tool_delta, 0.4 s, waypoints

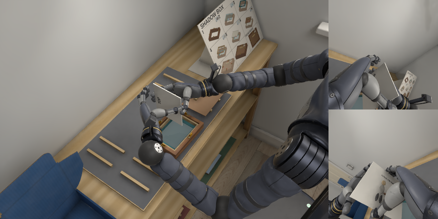R -22 806 712, -61 11 -78, -79 0 62, 96, tips 15 -17 120, 21 113 120, 4 112 122, -12 114 118, -28 106 101. L -31 752 694, 62 8 78, 78 0 -62, 96, tips 15 26 115, 21 -120 115, 5 -120 117, -13 -121 113, -28 -117 93. Camera 1789, -3 76 65, 100 4 0

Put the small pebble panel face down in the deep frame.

R502498503500503500500t500503501i500495502m500499500r500499500l500500500 L500500505500500500500t500501500i500500500m500500500r500499500l500500500
